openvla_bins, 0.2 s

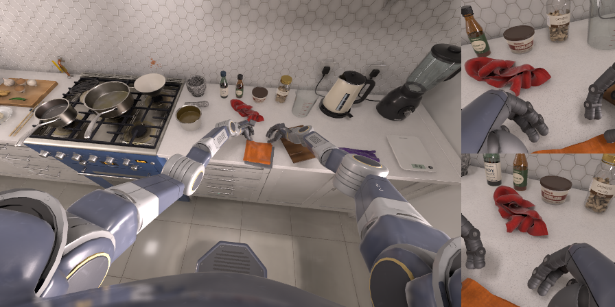R 203 -80 917, -50 44 75, 9 -83 54, 21, tips 15 28 124, 24 65 125, 6 65 125, -10 41 66, -21 39 59. L 106 -90 908, 49 52 70, -10 83 -55, 21, tips 15 -29 124, 24 -65 125, 7 -65 125, -10 -40 66, -21 -39 60. Base. Head 6 57. Camera 1210, 0 -54 -84

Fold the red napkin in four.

129 122 129 137 129 128 63 128 127 128 128 130 128 128 129 128 128 128 128 128 128 128 128 122 129 137 129 127 65 128 129 128 128 127 128 128 126 128 128 128 128 128 128 128 128 128 128 128 128
